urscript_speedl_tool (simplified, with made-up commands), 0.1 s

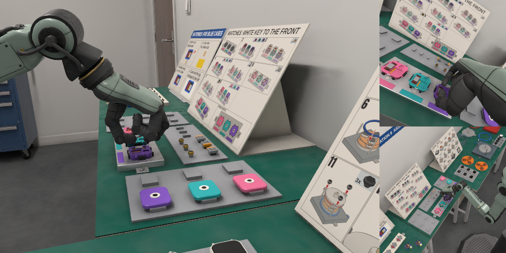R -110 217 611, -4 99 14, 98 1 22, 5, tips 23 39 129, 25 72 131, 8 54 76, -13 52 68. Camera 1050, -1 28 96, 100 3 0

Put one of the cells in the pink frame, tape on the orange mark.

speedl(in_tool([0.055, 0.175, -0.040, 0.04, -0.14, -0.10]), a=5)
rq_move(231)
set_thumb([0.000, 0.000, 0.000])
set_index([0.000, 0.000, 0.000])
set_middle([0.000, -0.010, 0.040])
set_ring([0.000, 0.010, 0.030])
